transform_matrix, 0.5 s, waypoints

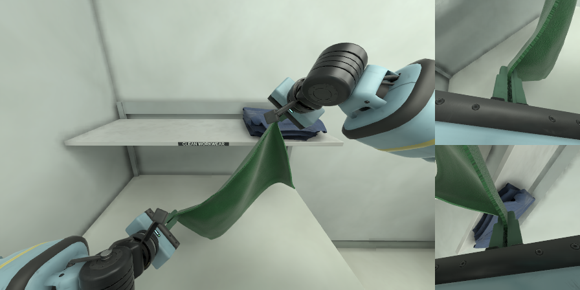R 598 -173 1343, 85 6 -52, 33 70 63, 3. L 481 124 1083, 91 -23 -33, -39 -69 -60, 3. Base. Head 0 23. Camera 146 0 1447, 92 0 -39, 0 -100 0
right matrix: -0.397 0.335 0.854 0.598 0.711 0.701 0.056 -0.173 -0.580 0.630 -0.516 1.343; gripper: 0.003
left matrix: 0.093 -0.393 0.915 0.481 -0.681 -0.695 -0.229 0.124 0.726 -0.602 -0.332 1.083; gripper: 0.003
base: 0.000 0.000 0.000
head: 0.000 0.399

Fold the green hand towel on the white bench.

right matrix: -0.393 0.338 0.855 0.598 0.717 0.695 0.056 -0.175 -0.575 0.635 -0.515 1.339; gripper: 0.000
left matrix: 0.093 -0.394 0.914 0.482 -0.687 -0.690 -0.228 0.127 0.721 -0.607 -0.335 1.082
